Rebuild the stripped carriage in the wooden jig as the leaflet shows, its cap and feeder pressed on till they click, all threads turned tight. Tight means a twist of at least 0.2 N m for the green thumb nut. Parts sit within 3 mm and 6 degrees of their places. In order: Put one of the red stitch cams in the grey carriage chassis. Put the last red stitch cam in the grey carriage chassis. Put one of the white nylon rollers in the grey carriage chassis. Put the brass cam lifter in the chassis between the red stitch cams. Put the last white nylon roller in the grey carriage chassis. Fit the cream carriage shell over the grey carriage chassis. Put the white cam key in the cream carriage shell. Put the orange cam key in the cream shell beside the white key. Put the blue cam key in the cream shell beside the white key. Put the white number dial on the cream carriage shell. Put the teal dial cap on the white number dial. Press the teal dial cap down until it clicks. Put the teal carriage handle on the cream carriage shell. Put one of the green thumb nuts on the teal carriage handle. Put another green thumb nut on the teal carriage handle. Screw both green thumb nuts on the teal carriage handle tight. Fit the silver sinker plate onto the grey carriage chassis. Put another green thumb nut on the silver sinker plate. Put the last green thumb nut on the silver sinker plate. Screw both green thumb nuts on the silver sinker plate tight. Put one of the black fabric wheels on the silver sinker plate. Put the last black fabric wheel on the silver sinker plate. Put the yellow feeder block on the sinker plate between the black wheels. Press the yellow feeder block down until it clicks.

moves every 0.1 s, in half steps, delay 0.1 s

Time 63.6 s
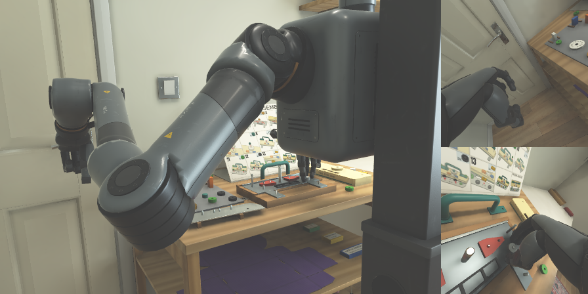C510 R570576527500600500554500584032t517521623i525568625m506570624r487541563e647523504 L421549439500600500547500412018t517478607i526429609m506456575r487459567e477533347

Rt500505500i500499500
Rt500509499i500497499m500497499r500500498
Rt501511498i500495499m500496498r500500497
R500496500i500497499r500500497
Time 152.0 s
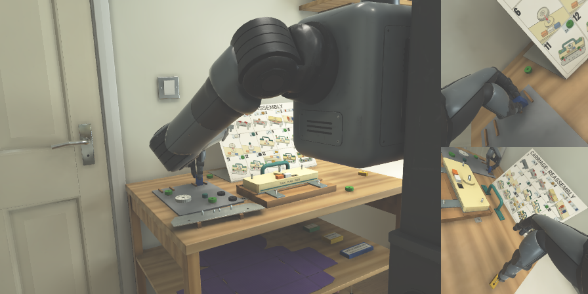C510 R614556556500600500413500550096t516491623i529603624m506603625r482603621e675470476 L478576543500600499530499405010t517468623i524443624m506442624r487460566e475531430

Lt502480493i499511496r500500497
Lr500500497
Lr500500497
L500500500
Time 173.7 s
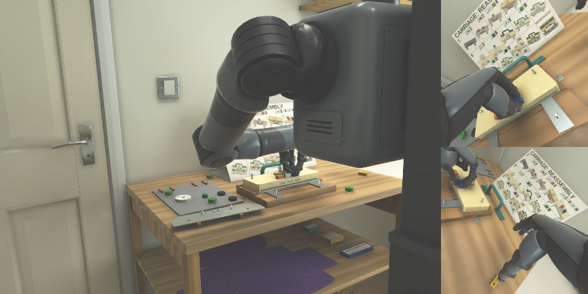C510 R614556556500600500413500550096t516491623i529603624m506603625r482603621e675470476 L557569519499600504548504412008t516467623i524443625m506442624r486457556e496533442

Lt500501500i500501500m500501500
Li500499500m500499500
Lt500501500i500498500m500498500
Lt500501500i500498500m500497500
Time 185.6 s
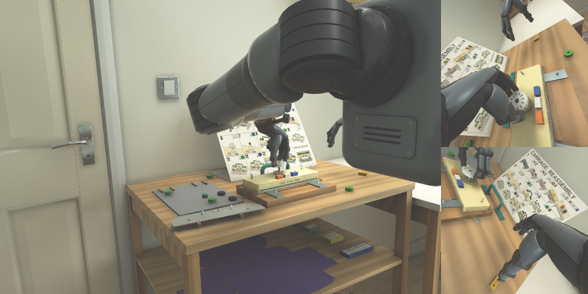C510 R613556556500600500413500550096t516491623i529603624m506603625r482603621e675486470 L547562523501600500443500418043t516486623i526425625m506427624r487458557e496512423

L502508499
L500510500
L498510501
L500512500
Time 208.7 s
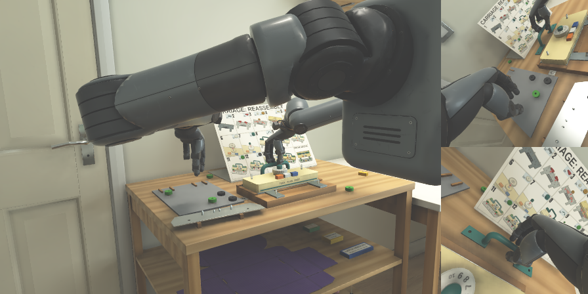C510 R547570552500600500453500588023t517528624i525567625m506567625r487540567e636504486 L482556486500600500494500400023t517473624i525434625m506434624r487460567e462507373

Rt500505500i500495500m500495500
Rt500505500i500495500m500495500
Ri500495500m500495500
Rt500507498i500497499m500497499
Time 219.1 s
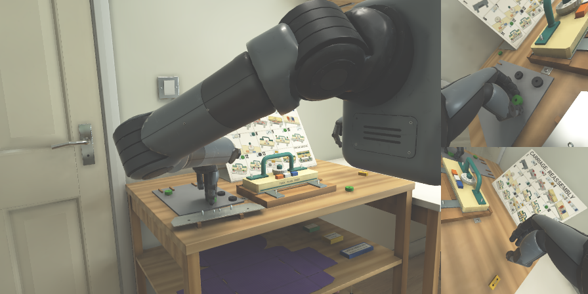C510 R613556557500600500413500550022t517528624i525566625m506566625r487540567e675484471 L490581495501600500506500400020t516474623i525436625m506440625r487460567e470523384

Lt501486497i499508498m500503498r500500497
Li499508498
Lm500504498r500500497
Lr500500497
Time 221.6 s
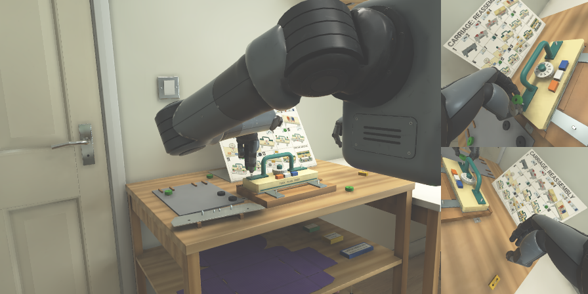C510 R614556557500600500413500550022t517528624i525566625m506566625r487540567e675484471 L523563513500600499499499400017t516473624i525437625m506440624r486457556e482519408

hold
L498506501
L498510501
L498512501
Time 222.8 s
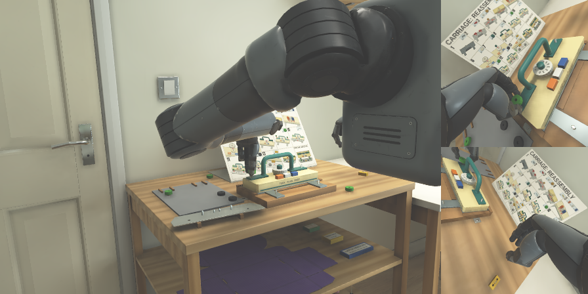C510 R613556557500600500413500550022t517528624i525566625m506566625r487540567e675484471 L523566513500600500499500400017t515472624i525437625m506440624r486457556e483520408

L498504501
L497508499
L499510498
L500508500
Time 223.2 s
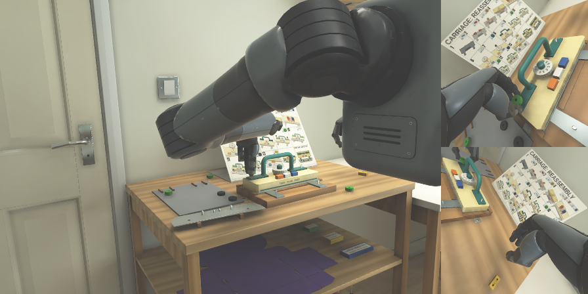C510 R613556557500600500413500550022t517528624i525566625m506566625r487540567e675484471 L523567513500600500499500400017t515472624i525437625m506440624r486457556e483520408

L500506500
hold
L500506500
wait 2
R493514477499508498500t500498500i500502500m500502500 Lt503487497
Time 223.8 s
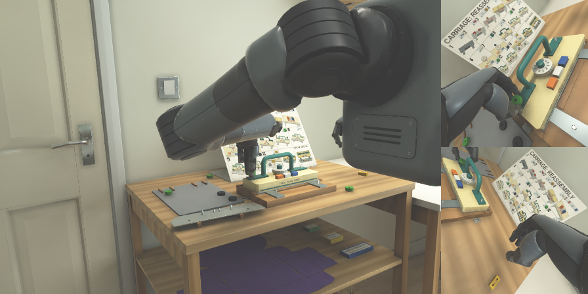C510 R614556556500600500413500550022t517528624i525566625m506566625r487540567e675484471 L522567513500600500499500400017t515473624i525437625m506440624r486457556e483521408

R485526452499516498500t500494500i501506500m500506500
R479534432502522499500
R476538422502526499500i500503500
R472542413500528500500
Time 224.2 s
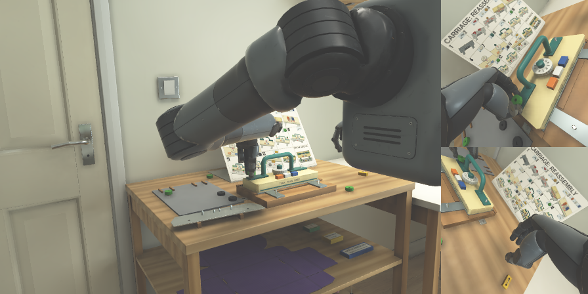C510 R611560548501600500419501559031t517523624i526571625m506571625r487540567e679481466 L522567513500600500499500400017t515473624i525438625m506440624r486457556e483521408

R471544412499530503500
R471544412499530503500
R471542412500528500500
R473538424500526500500
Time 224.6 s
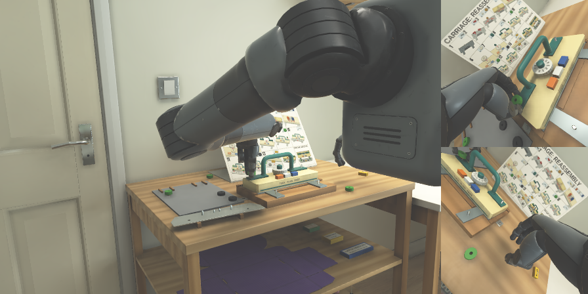C510 R605569528501600499434501575033t517522624i526571625m506572625r487540567e684481461 L522567513500600500499500400017t515473624i525438625m506440624r486457556e483521408

R477534438501522502500
R485530456501514502500
R491528473500508500500
R496520488500504500500
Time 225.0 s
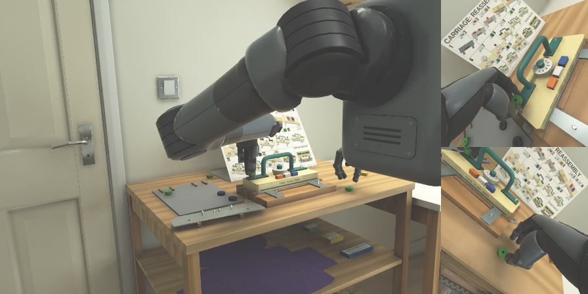C510 R600575515500600500446500584033t517522624i526571625m506572625r487540567e685485460 L522567514500600500499500400017t515473624i525438625m506440624r486457556e483521408

hold
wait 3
Lt504487497
hold
R499504503
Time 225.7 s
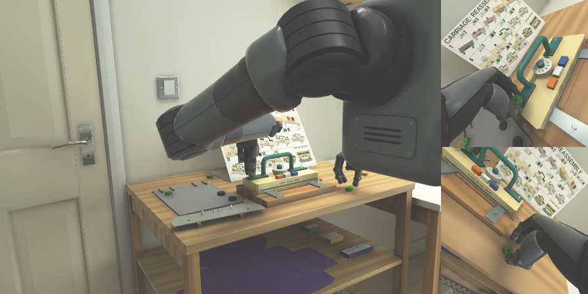C510 R600578513500600500448500585033t517522624i526571625m506572625r487540567e685487460 L522567513500600500499500400017t515473624i525438625m506440624r486457556e483521408

hold
hold
hold
R504514498498502501500
R504528496499502503500
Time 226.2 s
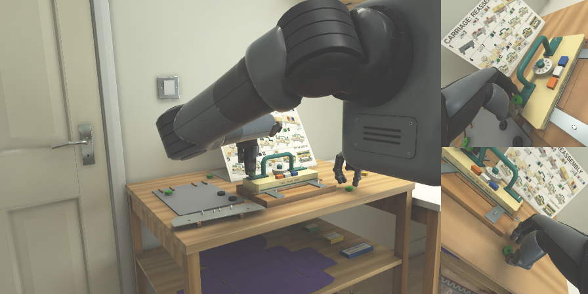C510 R600578513500600500448500585033t517522624i526571625m506572625r487540567e685487460 L522567513500600500499500400017t516473624i525438625m506440624r486457556e483521408

R503530496
R502524499
hold
R500506500
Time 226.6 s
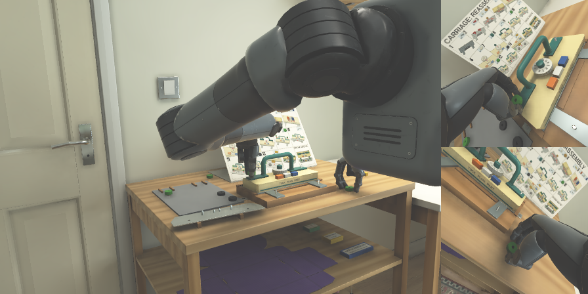C510 R600583513499600500449500586033t517522624i526571625m506572625r487540567e685490461 L522567514500600500499500400017t516473624i525438625m506440624r486457556e483521408

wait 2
Rt500506500i499494500m500495500
hold
Rt500507500i499494500m500495500
Rt500506500i499494500m500495500
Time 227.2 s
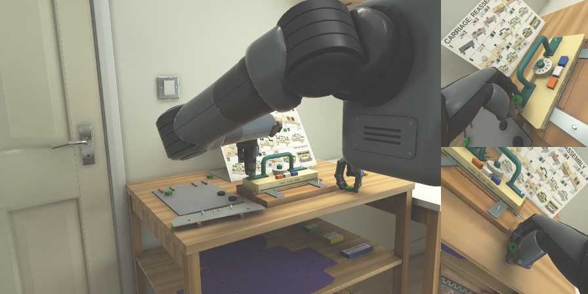C510 R600583513499600500449500586028t516524624i525567625m506568625r487540567e685490461 L522567513500600500499500400017t516473624i525437625m506440624r486457556e483521408

Rt500507500i499494500m500495500
R501508502t501508500i499493500m500494500
Rt501503499i500499499m500494500
Rm500497500
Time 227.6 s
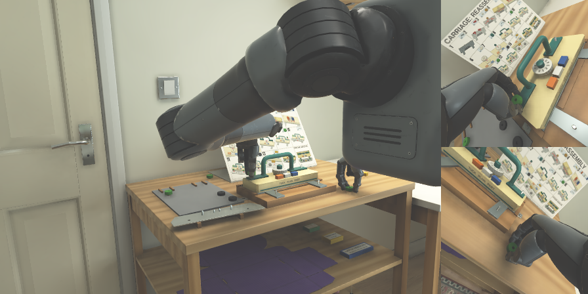C510 R600582513499600499449500586021t516525625i525563626m506563625r487540567e685490461 L522567513500600500499500400017t516473624i525437625m506440624r486457556e483521408

Rt501511498i499494499m500499499
Rt501516497i499492499m500498498r500500497
Rt501518496i499491498m500496498
Rm500495498r500500497
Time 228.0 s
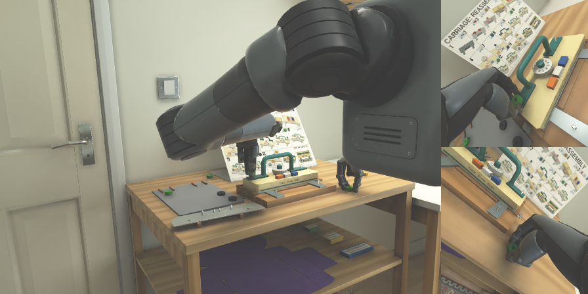C510 R600583513499600499449500586019t516525625i525562625m506561625r487540567e685490461 L522567513500600500499500400017t516472624i525437625m506440624r486457556e483521408

Rr500500497
Rr500500497
hold
Rr500500497
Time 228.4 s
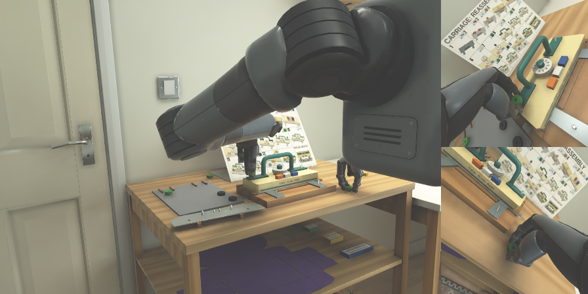C510 R600582513499600500449500586018t516527624i525561626m506561625r487540562e685490461 L522567513500600500499500400017t516472624i525437625m506440624r486457556e483521408

hold
R501502502
R501492502r500501498
R500476500
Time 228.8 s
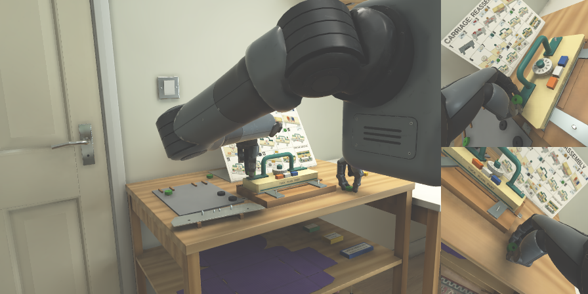C510 R600582513499600499449500586018t516527624i525561626m506561625r487540559e685490461 L522567513500600500499500400017t516473624i525437625m506440624r486457556e483521408

R500462500
R496450502i499491497r500501499
R493438504
R479436515500496500500
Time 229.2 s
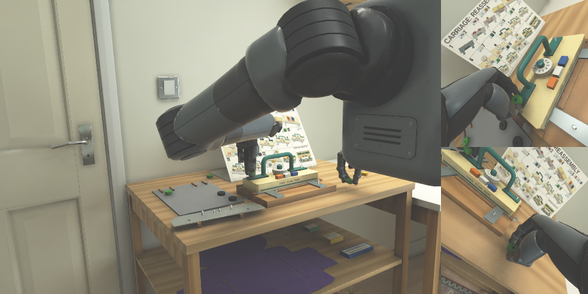C510 R600574513499600500449500586018t516527624i525561626m506561625r487541557e686485459 L522567513500600500499500400017t516473624i525437625m506440624r486457556e483521408

R456444533500492500500
R437462548499488498500
R427484555499486498500
R422498558500486500500e448530556
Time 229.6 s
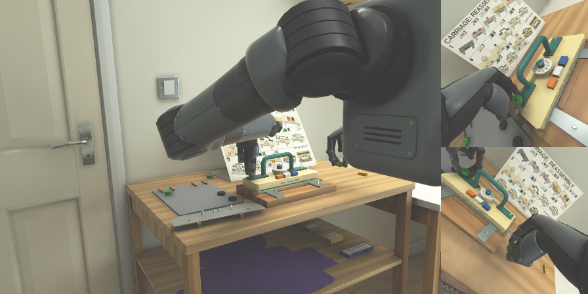C510 R592562519499600499444500583018t516527624i525561626m506561625r487542557e683483463 L522567513500600500499500400017t516473624i525437625m506440624r486457556e483521408

R423502559500488500500
R428502557502488499500
R437504548502488499500
R452506538503492501500
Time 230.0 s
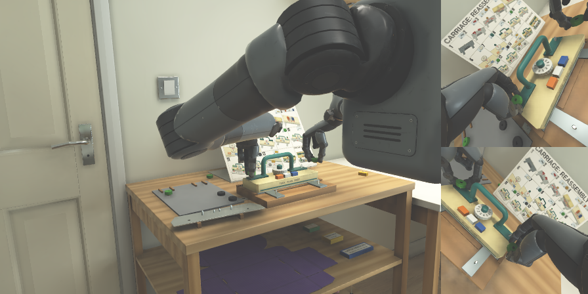C510 R575562531500600499436501577018t516527624i525561626m506561625r487542557e670491474 L522567513500600500499500400017t516473624i525437625m506440624r486457556e483520408

R466510526503496501500
R481512516
R492508506500498500500
hold
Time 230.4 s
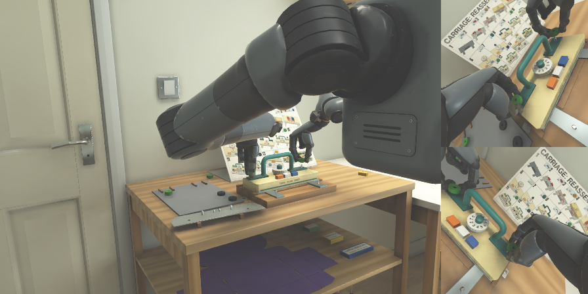C510 R567563537500600500433501574018t516527624i525561626m506561625r487542557e662495479 L522567513500600500499500400017t516473624i525437625m506440624r486457556e483520408

hold
hold
R503504501
R504506503t503515496m500494497r500501500
R504510503
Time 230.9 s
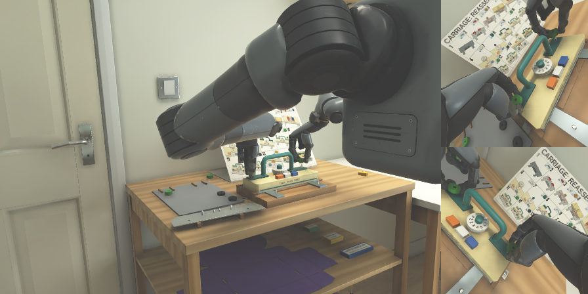C510 R567563538500600499432501573018t516527624i525561626m506561625r487542557e662495479 L522567513500600500499500400017t516473624i525437625m506440624r486457556e483520408

R501510502
R497508499
R499506498
hold
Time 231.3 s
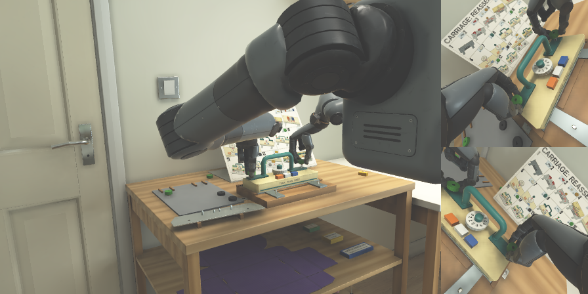C510 R568564538500600500432501573018t517527624i525562626m506560624r486543557e662495479 L522567513500600500499500400017t516473624i525437625m506440624r486457556e483520408

R504504500
R503504501
R501504502
hold
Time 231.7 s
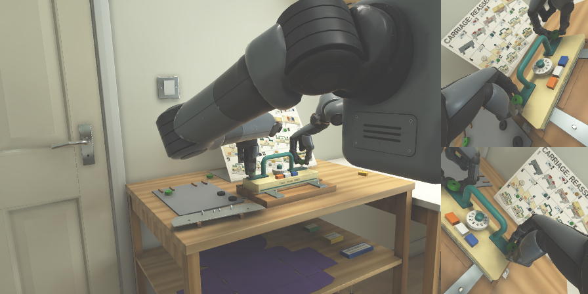C510 R568565538500600500432500573018t517527624i525562626m506560624r486543557e662496479 L522567513500600500499500400017t516473624i525437625m506440624r486457556e483520408

R500506500
R500510500
R500512500
R500510500
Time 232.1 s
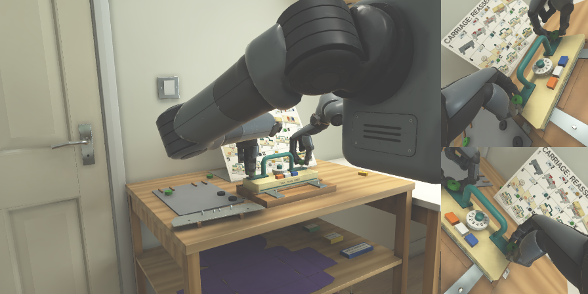C510 R568566538500600499432500573018t517527624i525562626m506560624r486543557e662496479 L522567513500600500499500400017t516473624i525437625m506440624r486457556e483520408

R500508500
hold
hold
R502506499500504500500t500508498i500495498m500497499 L502504499500502500500t501494499i500504499m500501500
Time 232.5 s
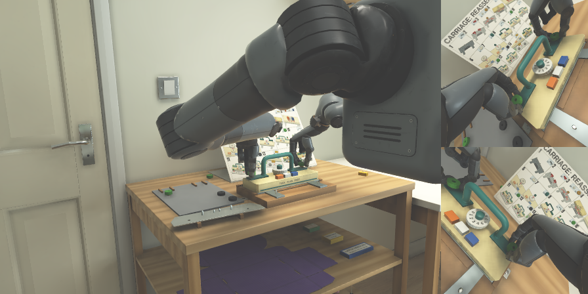C510 R568567538500600500432500573018t517527624i525562626m506561624r486543557e662497479 L522567513500600500499500400017t516473624i525437625m506440624r486457556e483520408

R502508499500500500500t500499500i500499500m500499500 L504502498500500500500t500499500i500501500m500501500
R504508498500472500500i500501500m500501500 L504502498500470500500t500501500i500499500m500499500
R504506498500444500500t500499500i500502500m500502500 L502502499500438500500t500502500i500499500m500499500
R504506498499432498500t500498500i500502500m500502500 L503502501500424500500t501502500i500498500m500498500e534516528
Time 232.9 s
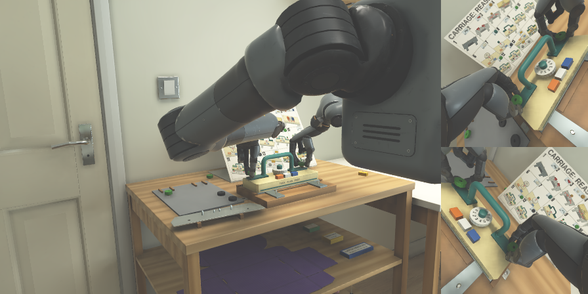C510 R568567538500600500423500564021t517526624i525564626m506562624r486543557e662496479 L523567513500600500514500401021t515474624i525436625m506438625r486457556e484521408

R504502498500432500500t500501499i500498499m500501500r500499502 L501502502500422500500t501502500i500498500m500498500
R501502497498446501500t500507499i499494499m500499500r500497510e484490508 L499500503501420502500t500501500m500499499
R498502496498470501500t501514497i499490497m500495498r500498508 L499498503503416501500t500499500
R499502498500488500500t502520495i499487496m500491497r500500502 L501498502503412501500i500498500m500498500r500501503
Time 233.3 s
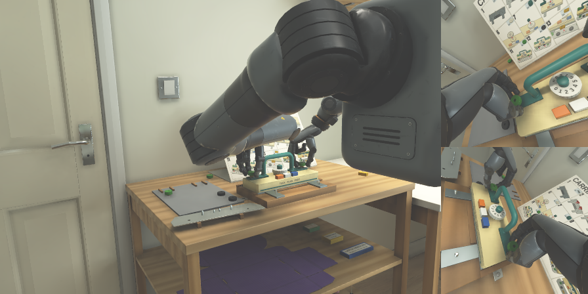C510 R568567538500600500403500526020t517528624i525564626m506563625r487540563e659493481 L522568514501600500566499425025t516476624i525434625m506436624r486457556e493525414

Rt503525491i499486495m500489495r500500497 L500498500501412502500t501497499i500501499m500500501r500502507e578488548
Rt503523492m500491496r500500497 L500498500501434502500i500503499m500499500r500502510
Rt502521493i499487496r500500497 L500498500501464502500t501490498i499507498m500504498r500501506
Rt502519494i499488496m500492497r500500497 Lt502480494i499511497m500509496r500500501
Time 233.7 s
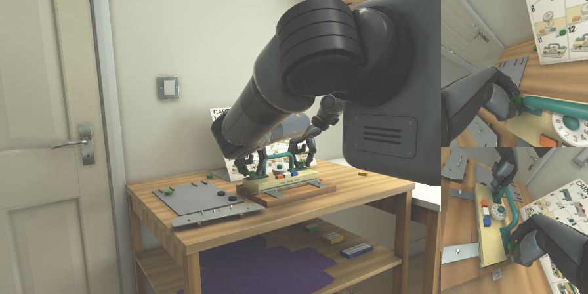C510 R568568538500600500403500523017t516530623i525564625m506562624r487541561e658493481 L523568514501600500595499470022t516473623i525435624m506435625r487460565e508525423

Rt502518495 Lt503471489i499515495m500514494r500500497
Rt502517495i499489497m500493497r500501498 Lt504471489
Rt502516495i499490497m500494497r500501498 Lr500500497
Rt502515496m500494498 Lr500500497
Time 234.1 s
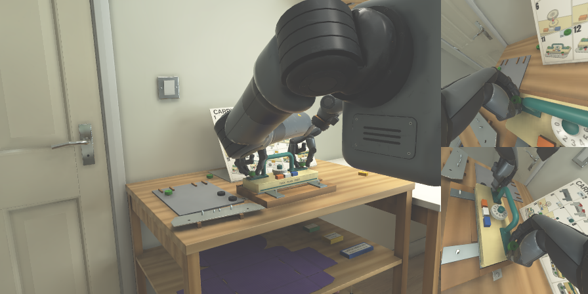C510 R568567538500600500403500524017t516529624i525564625m506562624r487541558e658493481 L523568514500600500596500472016t516471623i525438624m506437623r487460563e510524424

Rt502514496r500501499
Ri499490497m500494498 Lr500500497
R499500498r500501499 Lt504473490i499512496m500511496
Ri499491497
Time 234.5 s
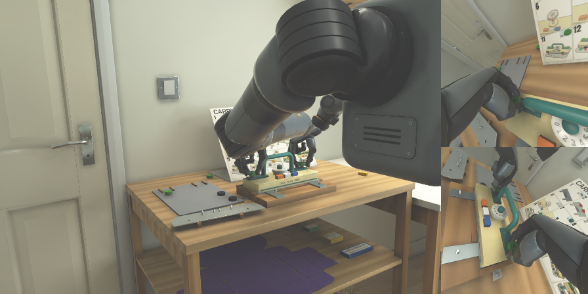C510 R568567538500600500403500524018t516529624i525564625m506562624r486542557e658493481 L523568514500600500596500472016t516471623i525438624m506437624r487459559e510524424

Lt503475491m500510496r500499498
Li499511496
Lt503476492r500499499
R499500498500506500500 L497500499500506500500t503477492i499510497m500509496r500498499
R500500500499532498500 L497502499500530500500
R500500500499556498500e520496490 L499504498500554500500t503478492
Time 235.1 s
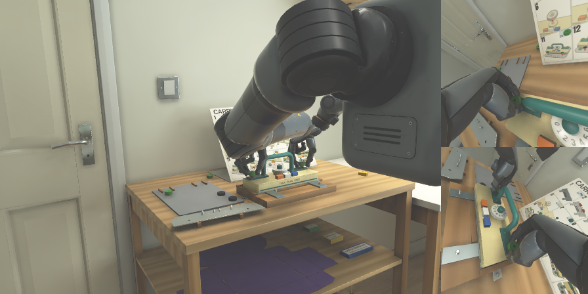C510 R568567538500600500403500525018t516529624i525564625m506562624r486543556e659493481 L523567514500600500596500471017t516471623i525438624m506437624r487458557e510524423

R498500496502566499500e523522488 L499504498500568500500
R496500497503576501500e521554485 L499504498498578501500e428494460
R497500499503588501500t503515496i499490497 L499504498498588501500
R496500502503598501500 L497506499497598499500
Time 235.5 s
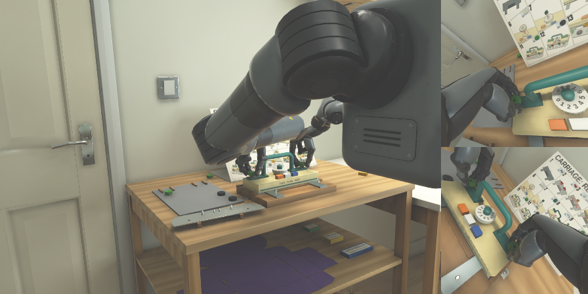C510 R568567537501600499420501561018t516529623i525564625m506562625r486543556e662498478 L523567513500600500577500436017t517471623i525438624m506437624r486457556e497526416

R496500502503606501500 L496506497499606498500
R495500503503608501500 L496506497499608498500t503477492i499511496
R495500503502606499500 L495506498499606498500e456456484
R496500502502582499500t501508498i500495499m500497499 L496504500500582500500t501488497i500506498m500505498
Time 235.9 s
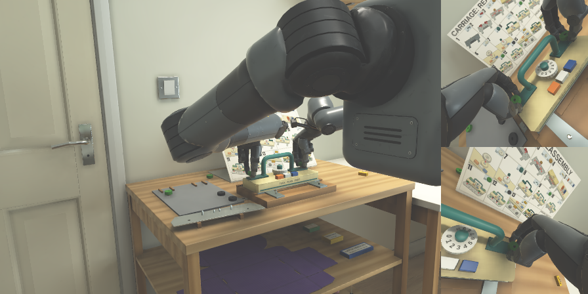C510 R568567538499600499492500600018t516529624i525563625m506562624r486543556e655509480 L523567513500600499504499400016t517470623i525437624m506437624r486457556e484521408

R496500502502542499500t500501500i500501500m500501500 L496504500502542499500t499500500i500500501m500501500
R498500501499492498500t500499500i500501500 L498504501499492498500t499501500i500499500m500499500
R500500500499442498500t501499500i500502500m500501500 L500506500499442498500t499501500i500499500m500498500
R500502500500410500500t501498500i500502500m500502500 L501506502500412500500i500499500m500498500
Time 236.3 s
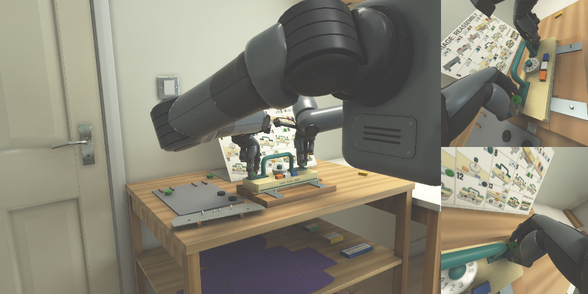C510 R568567538500600500524500597021t515527624i525565625m506564625r486543556e648512481 L523567513500600500472500404020t517472623i525436625m506436624r486457556e481517408

R502502499498398501500t500498500i500503500e569456485 L501502502503398501500i500499500e538528521
R504502498498396501500i500502500m500502500 L502502504503396501500
R502500499498402501500t500500499r500499502 L502502504503402501500t501500499
R502502499498408501500t500501500r500499505e518446500 L501500502503408501500e566506547
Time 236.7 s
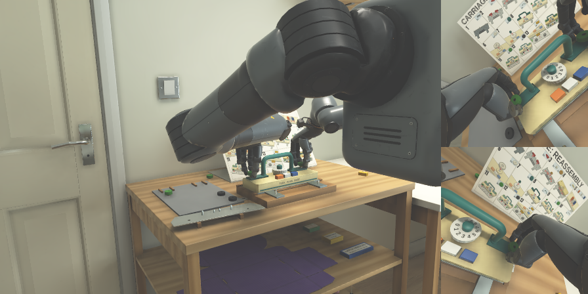C510 R568567538501600500455501589025t516525624i525567625m506566625r486543556e661505478 L523568513501600499541499409022t516473623i525435625m506434624r486457556e489524411

R501502502499416503500r500499505 L501500502501416502500
R502500504499424503500r500499504 L501500502501424502500
R501500502500430500500t500503500i500496500m500497500r500499506 L500500500501430502500t500502501i500502500m500501500r500503510
R499498498501452502500t500506500i499494500m500495500r500499505 L500502500500452500500t500502501i500504500m500504500r501503511
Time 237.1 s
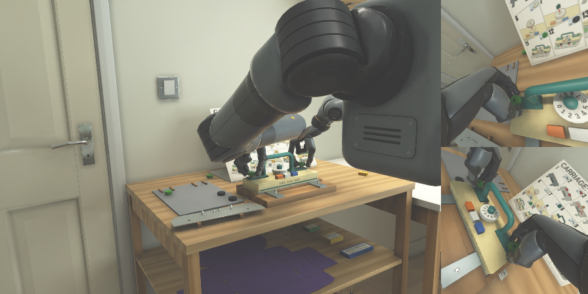C510 R568567538501600500411501545025t516526624i525568625m506567625r487541562e662497479 L523568513501600500587500451023t517474622i525435625m506434624r486457556e503525420

Rt500501499i500497499m500499499
R500502500499520498500t501510497i500494498m500496498r500500499 L500500500500520500500t500496500i500501500m500501500r500500502
R499504498499552498500t502520493i499489496m500491496r500500497 L504502498498554501500t501483496i500506497m500505497r500500498e445500476
R498502496500570500500t503528490i499485495m500488495e521522487 L503502496498570501500t503473492i499512496m500510495r500500497
